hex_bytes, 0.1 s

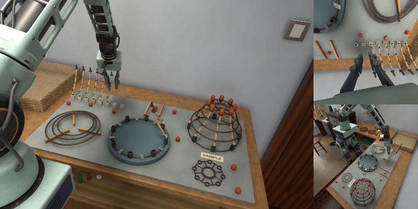R -165 533 899, -1 95 32, -100 0 -2, 23. Base. Camera 686, 5 57 82, 100 -8 0

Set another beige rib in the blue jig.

7E387B8B58468118D6D50800800800
